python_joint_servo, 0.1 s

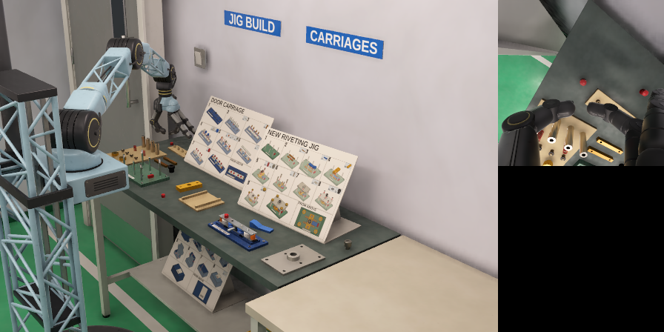R joints -40 68 -1 49 1 63 100, 761 577 63, 0 -2 -100, 50 -87 2, 18, tips 0 -22 158, 30 122 159, 0 20 160, -30 122 159. Torso joints 529. Base. Camera -753 -1840 1011, 59 72 -36, 77 -64 0
arm.servo_j([-0.704, 1.194, -0.026, 0.851, 0.011, 1.105, 1.741])
arm.gripper.move(0.018)
arm.move_thumb(0.000, -0.022, 0.158)
arm.move_index(0.030, 0.122, 0.159)
arm.move_middle(0.000, 0.020, 0.160)
arm.move_ring(-0.030, 0.122, 0.159)
torso.move(0.529)
base.move(0.000, 0.000, 0.000)

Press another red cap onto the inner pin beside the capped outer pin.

arm.servo_j([-0.691, 1.278, -0.023, 0.727, 0.023, 1.130, 1.748])
arm.move_thumb(0.000, -0.021, 0.158)
arm.move_index(0.030, 0.126, 0.155)
arm.move_ring(-0.030, 0.125, 0.157)
